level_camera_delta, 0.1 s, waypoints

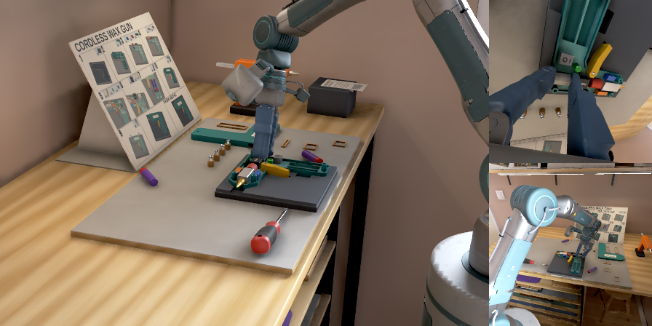R 61 572 1626, -9 95 -30, -26 -31 -92, 26. Base. Camera 628, 2 35 94, 100 -5 0

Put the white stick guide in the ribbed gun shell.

R500500500500500500503 B500500500
